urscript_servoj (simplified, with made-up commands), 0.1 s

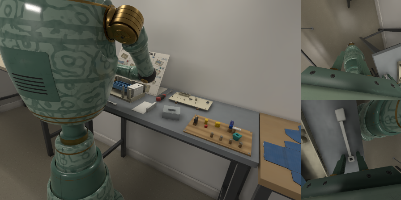R joints 46 10 -84 101 82 -115 -130, 296 18 874, 1 0 -100, -97 26 -1, 32. L joints 99 98 -113 138 104 -94 108, 254 387 1023, 0 0 -100, 61 -79 0, 38. Torso joints 428. Base. Camera -573 -494 1332, 88 21 -42, 26 -96 7
right: servoj([0.8085, 0.1821, -1.4727, 1.7639, 1.4252, -2.0119, -2.2775])
right: rq_move(181)
left: servoj([1.7204, 1.7103, -1.9751, 2.4153, 1.8163, -1.6395, 1.8770])
left: rq_move(167)
set_torso([0.428])
set_base([0.000, 0.000, 0.0000])

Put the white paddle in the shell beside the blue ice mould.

right: servoj([0.8077, 0.1836, -1.4700, 1.7620, 1.4257, -2.0069, -2.2843])
set_base([0.000, 0.000, -0.0001])
